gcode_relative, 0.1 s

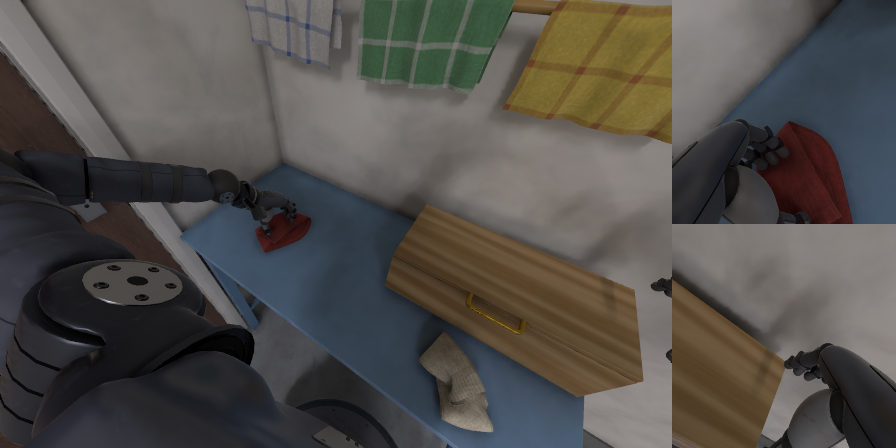R 499 -260 233, 0 0 -100, 100 0 0, 96, tips 15 -12 123, 21 106 124, 4 106 125, -13 107 122, -28 104 102. L 425 460 38, 0 0 -100, -99 16 0, 62, tips 15 -8 124, 21 -85 125, 4 -85 125, -12 -86 122, -27 -88 109. Base. Head 35 48. Camera 115 45 586, 55 38 -74, 57 -82 0

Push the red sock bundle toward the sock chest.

T2 G91 G1 X0.0 Y0.0 Z-1.0 A0.0 B0.0 C0.0 S62.3
